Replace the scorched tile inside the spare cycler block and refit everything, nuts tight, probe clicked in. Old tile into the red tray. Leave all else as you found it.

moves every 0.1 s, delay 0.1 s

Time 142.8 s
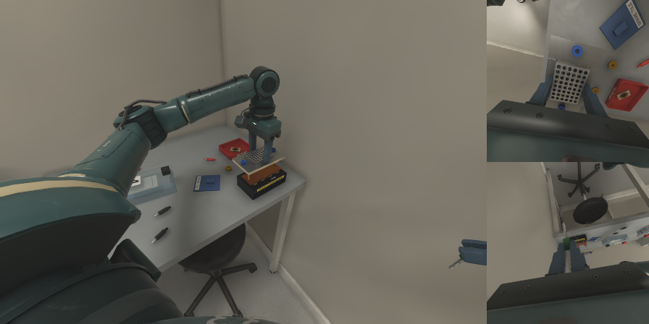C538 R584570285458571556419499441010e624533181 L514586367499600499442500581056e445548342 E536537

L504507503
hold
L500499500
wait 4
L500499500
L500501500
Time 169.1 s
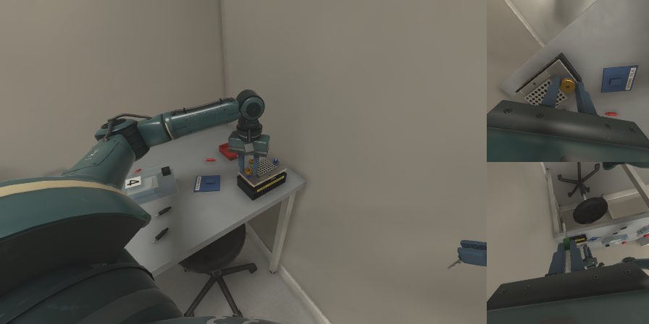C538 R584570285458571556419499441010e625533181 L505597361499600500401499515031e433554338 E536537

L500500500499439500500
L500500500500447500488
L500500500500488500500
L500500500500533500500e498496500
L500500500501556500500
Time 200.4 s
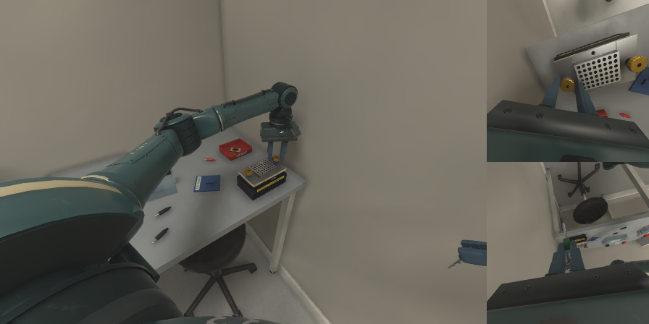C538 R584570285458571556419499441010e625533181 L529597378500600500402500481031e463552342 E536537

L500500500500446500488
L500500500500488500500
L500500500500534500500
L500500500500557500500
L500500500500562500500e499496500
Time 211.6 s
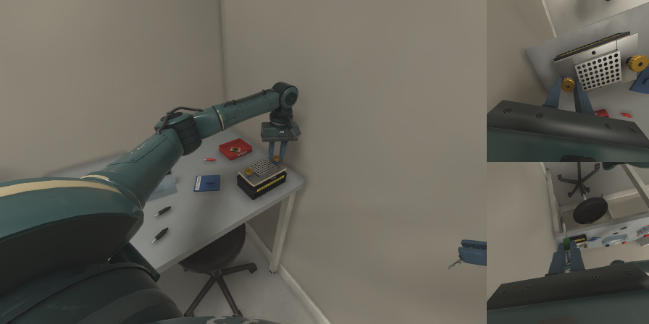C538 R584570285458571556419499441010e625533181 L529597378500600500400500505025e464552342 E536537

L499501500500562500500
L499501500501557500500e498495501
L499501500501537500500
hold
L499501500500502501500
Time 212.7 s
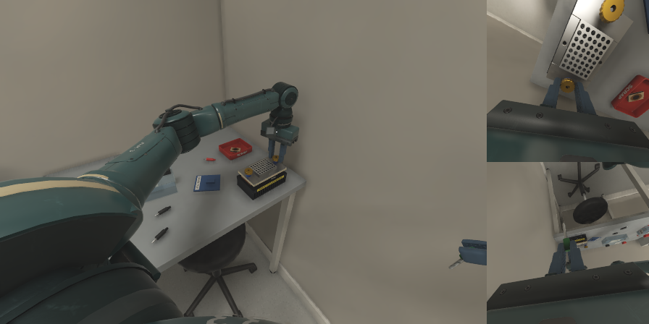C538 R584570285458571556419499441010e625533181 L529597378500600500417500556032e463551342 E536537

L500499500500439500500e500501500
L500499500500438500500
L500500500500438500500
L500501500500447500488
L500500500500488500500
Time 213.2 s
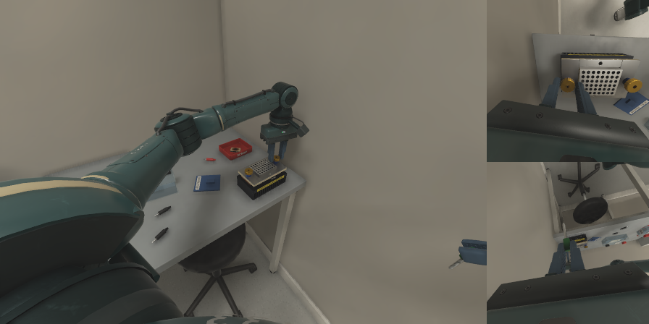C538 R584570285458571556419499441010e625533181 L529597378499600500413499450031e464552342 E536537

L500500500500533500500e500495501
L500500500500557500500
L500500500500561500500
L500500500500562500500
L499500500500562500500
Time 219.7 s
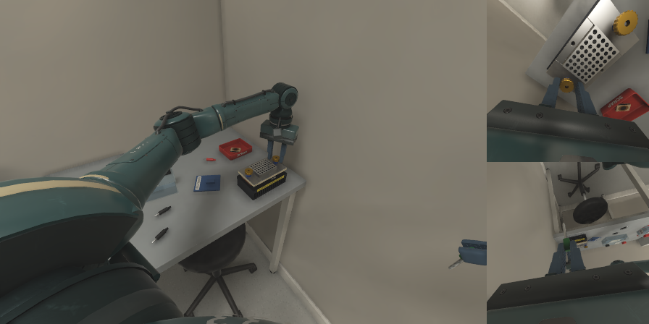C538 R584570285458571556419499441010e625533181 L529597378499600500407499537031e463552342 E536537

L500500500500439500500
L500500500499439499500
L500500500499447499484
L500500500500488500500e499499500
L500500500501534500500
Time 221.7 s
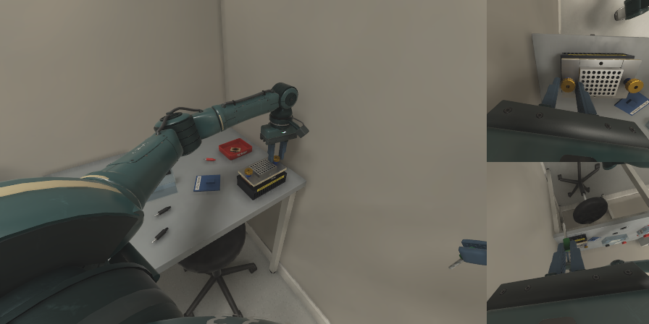C538 R584570285458571556419499441010e625533181 L529597379500600500413500451031e463552342 E536537

L500500500500533500500
L500500500500556500500
L500500500500562500500e500493501
L500500500500563500500
L499500500500562500500
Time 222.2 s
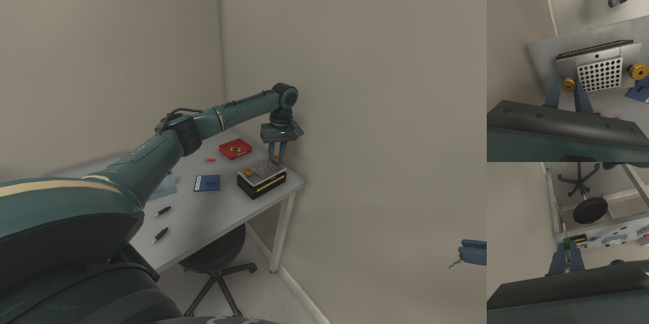C538 R584570285458571556419499441010e625533181 L529597378499600500400499494025e464552342 E536537

L499500500501561500500
L499500500501553500510
L499500500500512500506
L499500500500467500500e501499501
L500500500500444500500
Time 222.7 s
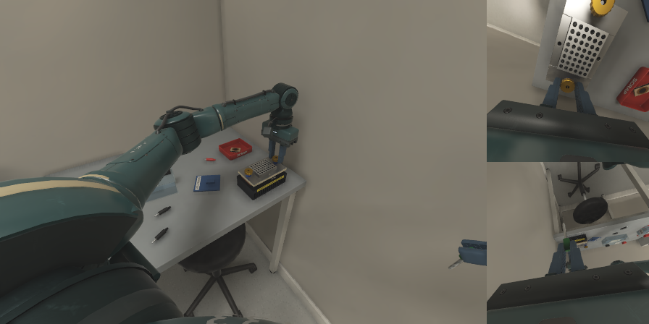C538 R584570285458571556419499441010e625533181 L529597378499600500429500570031e463551342 E536537

L500499500500438500500
L500500499499438500500
L500500500499439500500e501501500
L500501500500439500500
L500500500500446500485
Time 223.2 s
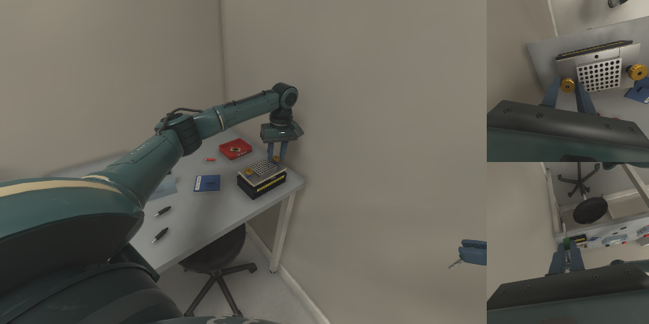C538 R584570285458571556419499441010e625533181 L529597378499600499404499471031e464552342 E536537

L500500500500487500500
L500500500500533500500
L500500500500557500500e499496500
L500500500500562500500
L500500500500562500500
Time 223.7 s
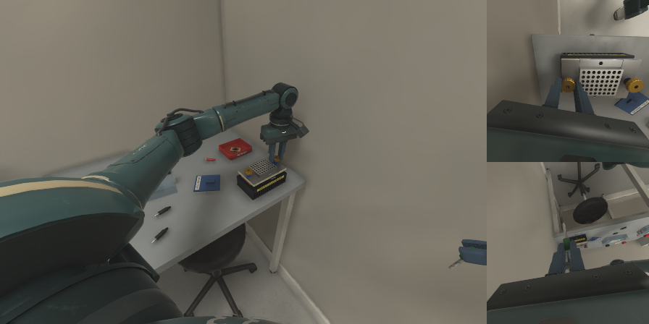C538 R584570285458571556419499441010e624533181 L529597378499600500404499472024e464552342 E536537

L499500500501562500500
L499500500501563500500e498495501
L499500500500554500510
L499500500500513500507
L499500500500470500500
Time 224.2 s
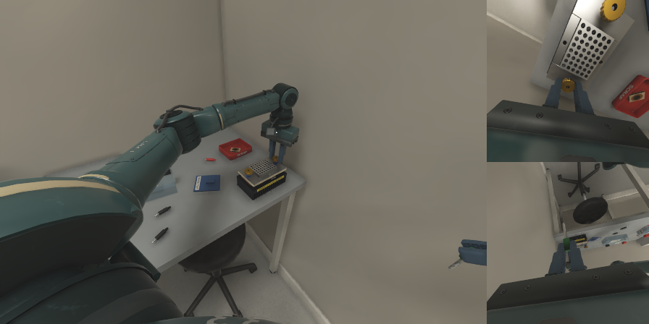C538 R584570285458571556419499441010e624533181 L529597378499600500430500571025e463551342 E536537

L500500500500460500500
L500500500500470500500
L500500500500478500500
L500500500500480500500e499498500
L500500500499480500500
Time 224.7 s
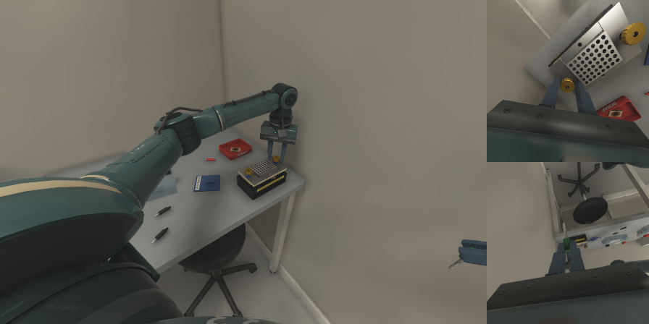C538 R584570285458571556419499441010e625533181 L529597378500600500405500530031e463552342 E536537

L500499500500477500500
L500500500500463500500
L500500500500449500500
L500500500499441500500e501501500
L501500500499447500484
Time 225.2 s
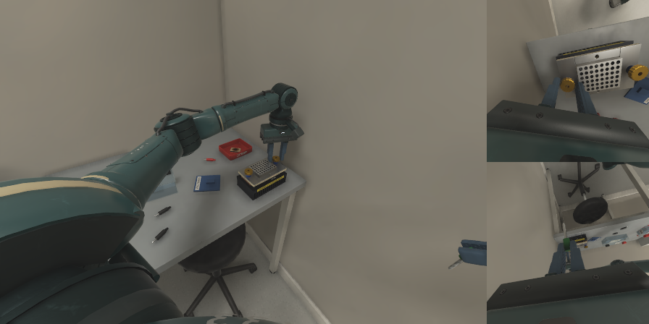C538 R584570285458571556419499441010e625533181 L529597378499600500404500470031e463552342 E536537

L500500500500488500500
L500501499501534500500
L500501500500557500500
L500501499500560500500
L500501499500547500500e497496500
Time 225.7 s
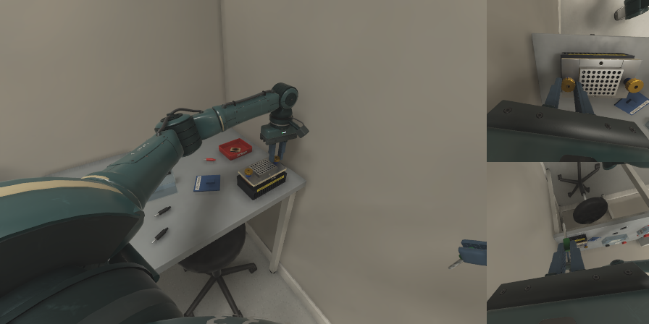C538 R584570285458571556419499441010e625533181 L529597379499600500404499471024e464552342 E536537

L500501499500531500500
L499501499500523500500
R500500500 L500500500500493500500
hold
hold
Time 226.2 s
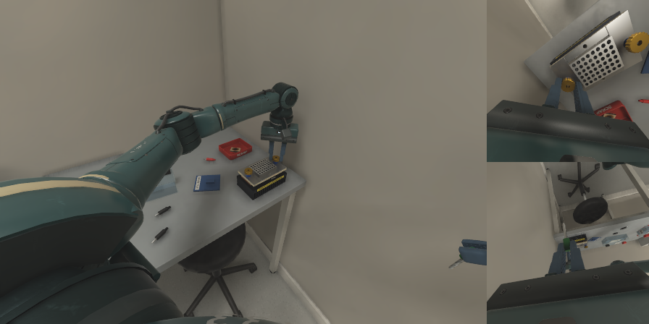C538 R584570285458571556419499441010e625533181 L529597378499600500401499516025e464551342 E536537

hold
hold
L500500500500499500511
hold
hold
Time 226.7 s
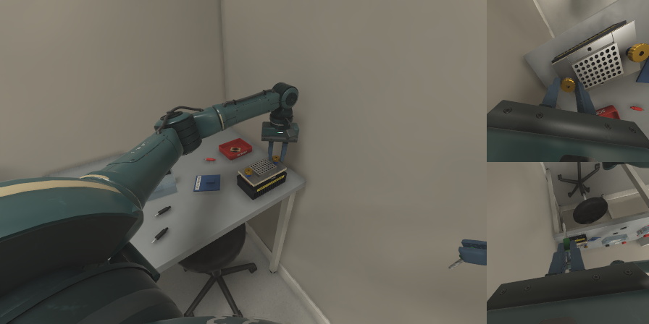C538 R584570285458571556419499441010e625533181 L529597378499600500400499509035e464551342 E536537

hold
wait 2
L499490500
L498482499500499500500
L496481497500496500500
L493488494500493500500
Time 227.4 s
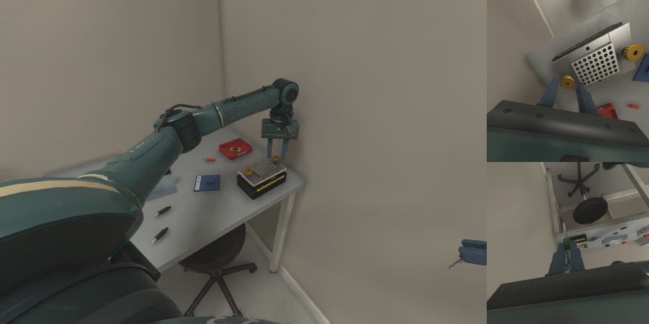C538 R584570285458571556419499441010e625533181 L529593378499600500400499508035e463550342 E536537

L491492493500489500500
L488495492500486500500
L486497490500484500500
L483498488500482500500
L482499487499480500500
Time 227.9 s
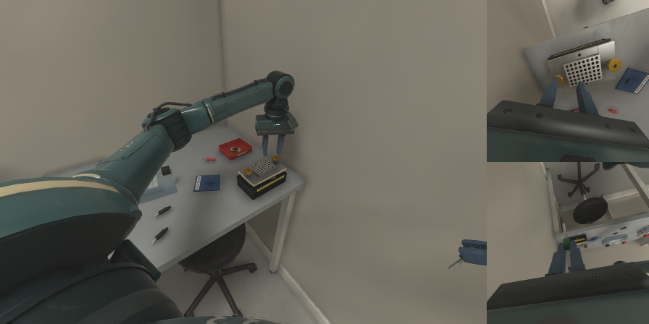C538 R584570285458571556419499441010e624533181 L523589374499600500401499487035e457549343 E536537

L482499487499480500500e476499498
L483498487500480500500e478498498
L483498487500480500500
L482498487499481500500
L482498487499481500500
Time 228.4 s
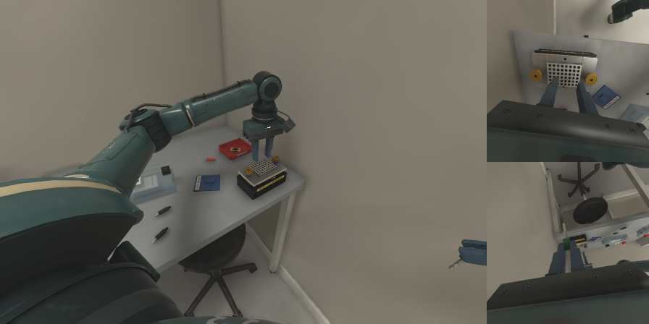C538 R584570285458571556419499441010e624533181 L514588368500600500412500452035e445550342 E536537

L483499487500481500500
L485499488500482500500
L488499492500487500500
L491499494500491500500
hold
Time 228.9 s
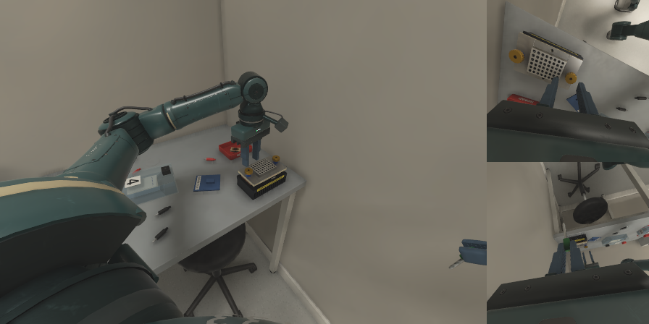C538 R584570285458571556419499441010e625533181 L506587361500600500432500427035e436551340 E536537

hold
L500500500499500500500
hold
hold
hold
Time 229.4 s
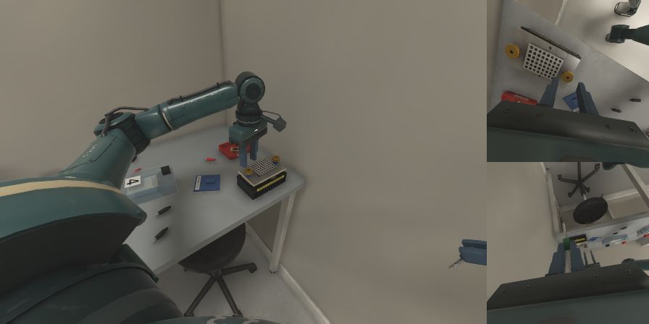C538 R584570285458571556419499441010e625533181 L504587361500600500434500424035e434551339 E536537

hold
L501507501
L501514501
L500518500
L499518500
L500515500
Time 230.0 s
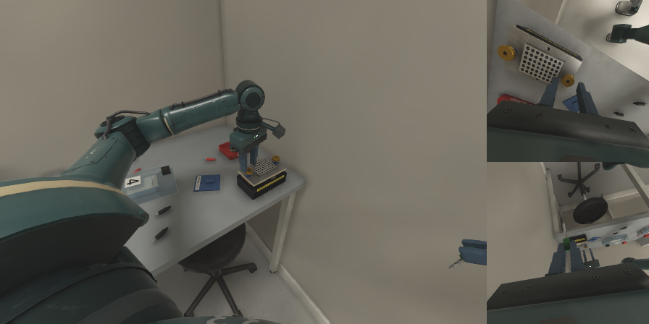C538 R584570285458571556419499441010e625533181 L505593361500600500434500425035e434552339 E536537

L500511500
L500506500
hold
hold
L500500500501500500480
hold
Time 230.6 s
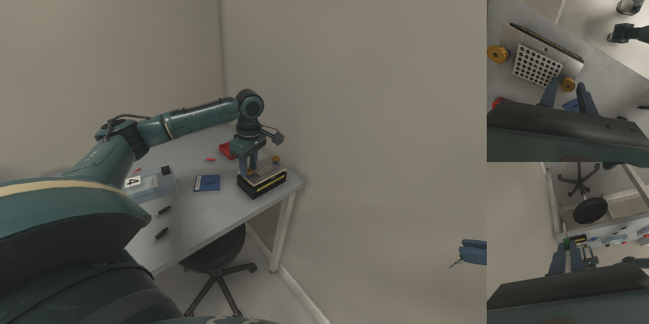C538 R584570285458571556419499441010e625533181 L504597361500600500434500425035e433554338 E536537

L500500500500500500500
hold
hold
hold
L500500500500525500500
L500500500500550500500
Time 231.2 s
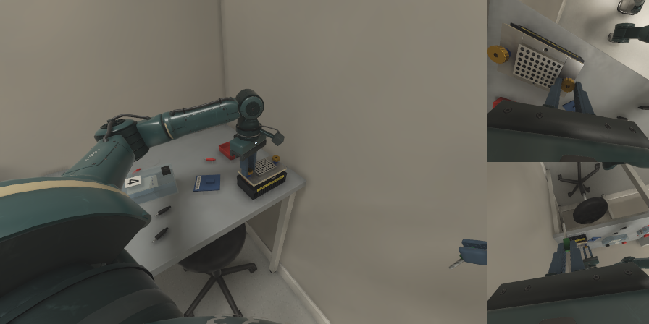C538 R584570285458571556419499441010e625533181 L504597361500600500434500425024e433554338 E536537

L501500500501561500500e499497500
L500500500500493500500
hold
hold
hold
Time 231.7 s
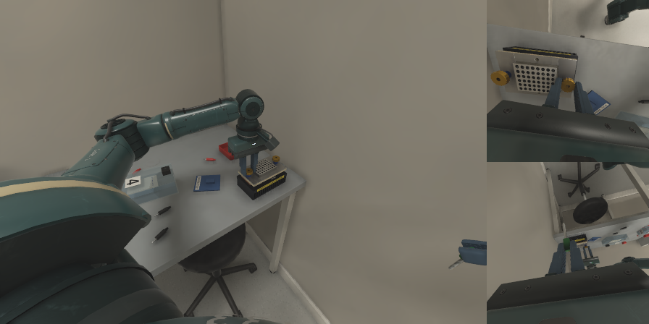C538 R584570285458571556419499441010e625533181 L505597361500600500415500448024e433554338 E536537

hold
L500500500500499500511
hold
hold
hold
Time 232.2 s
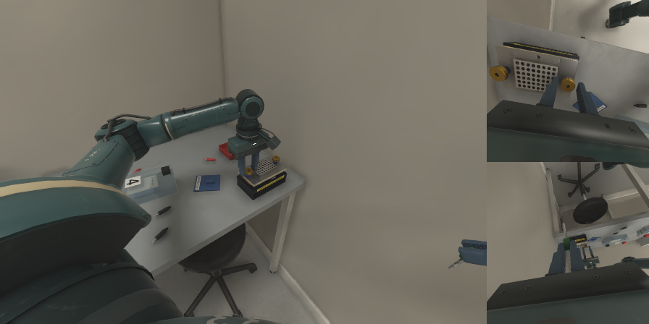C538 R584570285458571556419499441010e625533181 L504597361500600500416500445035e433554338 E536537

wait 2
R495500507 L500491500
R488501515 L499481500
R480501524 L496470499
R474501532 L490463497
R470501537e499484549 L477463495e482482495
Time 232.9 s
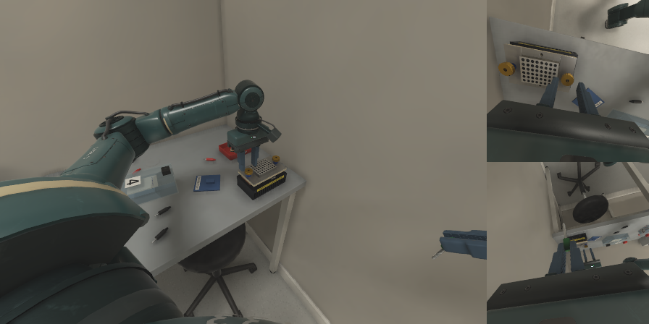C538 R579570291458571556419499441010e625531188 L504590361500600500416500445035e433552339 E536537

R468502540e495483552 L464470492e469481489
R467501540e491484552 L458477490e464486485
R467501541e488487552 L459482490
R468501541e484489551 L469487493
R468502541501500500500e481491549 L479491495
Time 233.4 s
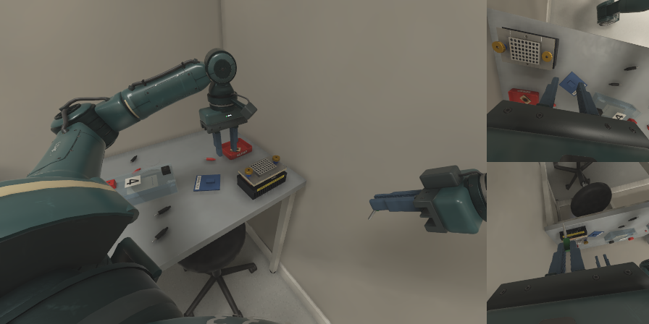C538 R562570311458571556419499441010e622523216 L487574357500600500416500445035e419544333 E536537

R468502541 L490496498
R468502541
R468501541
R469501541501501499500e469499542 L500500500
R469501540e467500539
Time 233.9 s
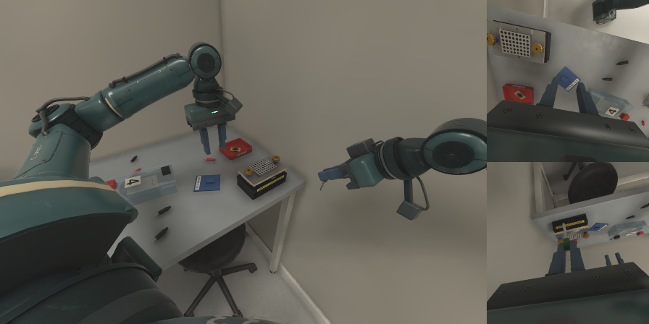C538 R545572333458571556419499441010e610521241 L481572355500600500416500445035e415543330 E536537

R468501541e466504536
R469501541501500500500e464509535
R469502540e463512532
R474504534e466513527
R479507528e470513521
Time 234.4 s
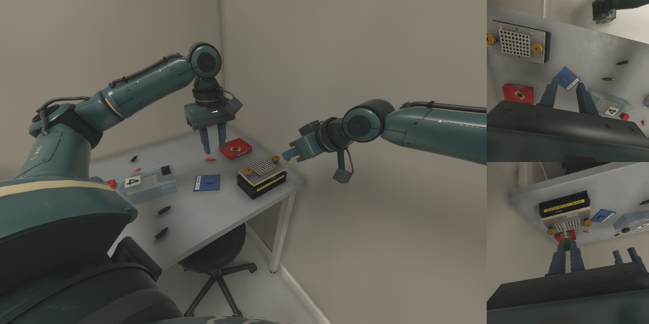C538 R528572354458571557419500441010e591524261 L481572355500600500416500445035e415543330 E536537

R486514519
R491519512
R496520506
R499517503
R500510501
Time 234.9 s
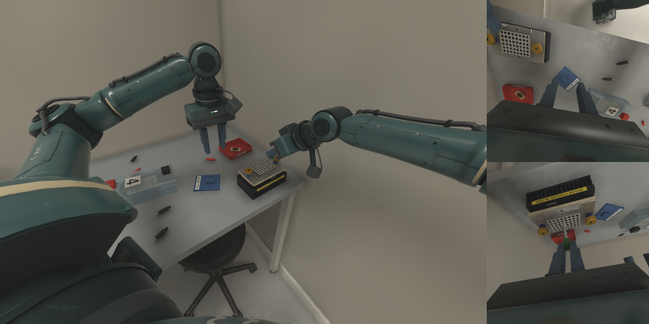C538 R520580364458571557419500441010e581532268 L481572355500600500416500445035e415543330 E536537

hold
hold
hold
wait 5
R500500499
hold
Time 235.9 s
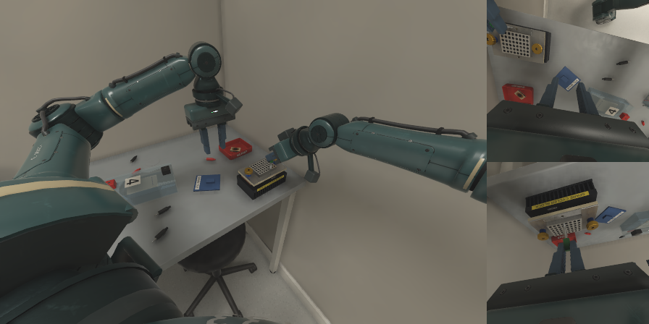C538 R520582364458571557419500441010e581533269 L481572355500600500416500445035e415543330 E536537

R500500499
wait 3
R500502500
R500504501500499500500
R500505501
R500505501
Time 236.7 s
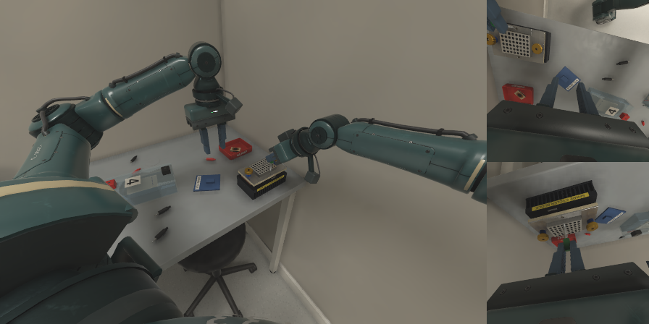C538 R520583364458571557419500441010e581534269 L481572355500600500416500445035e415543330 E536537

R500505500
R500506500
R500506500
R500506500
R500505500
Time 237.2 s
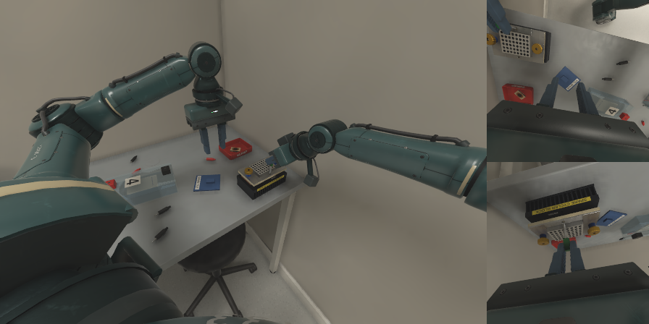C538 R520586364458571557420500441010e581535269 L481572355500600500416500445035e415543330 E536537

R500505500
R500505500
R500506500
R500506500
R500506500
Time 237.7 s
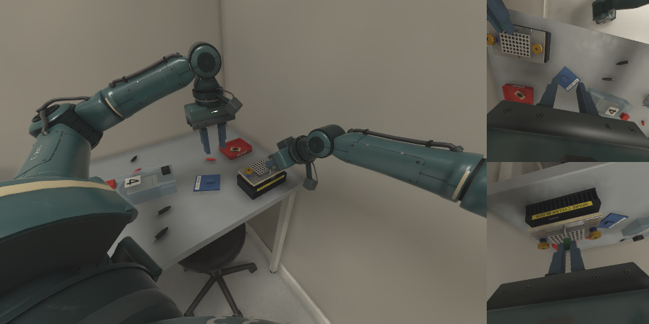C538 R520589364458571557420500441010e581537269 L481572355500600500416500445035e415543330 E536537

R501506500
R500500500
hold
hold
hold
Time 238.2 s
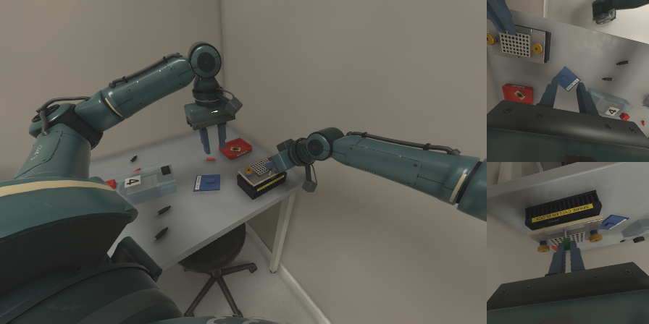C538 R520590364458571557420500441010e581538269 L481572355500600500416500445035e415543330 E536537

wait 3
R501500500
R501502500
R501504500
R501506500
R500507500
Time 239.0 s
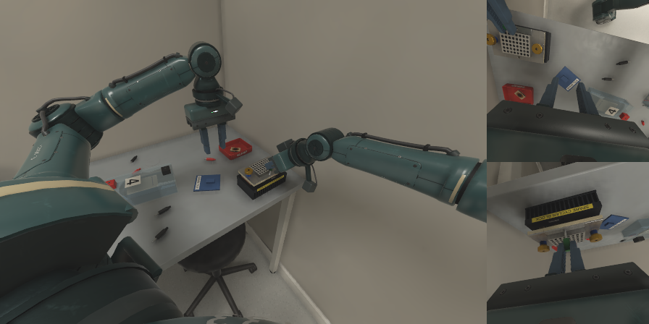C538 R520590364458570557420500441010e581538269 L481572356500600500416500445035e415543331 E536537

R500508500
R500508500
R500508500
R500510500
R500512500
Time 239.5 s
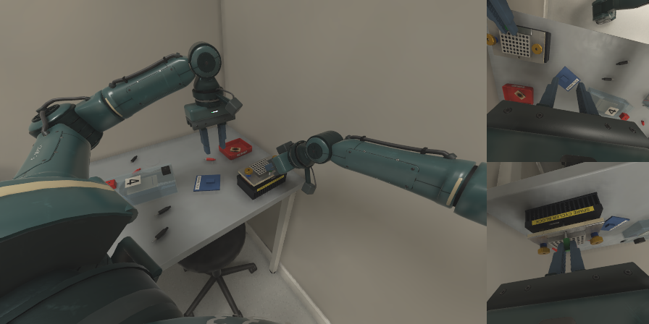C538 R520592364458570557419500441010e581539269 L481572356500600500416500445035e415543331 E536537

R500513500
R500514500
R500513500
R500512500
R500512500
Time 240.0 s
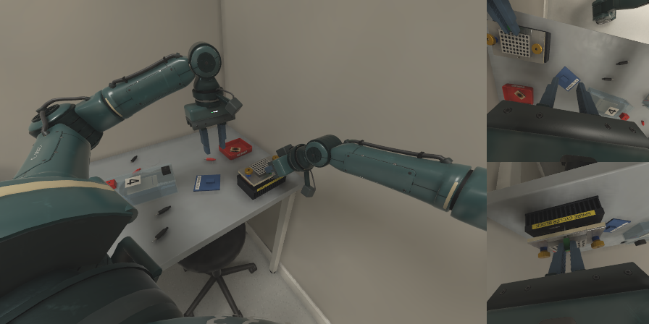C538 R520594364458570558419500441010e581541270 L481572356500600500416500445035e415543331 E536537

R500512500
R500513500
R500514500
R500516499
R500518499499500499500
R500520499
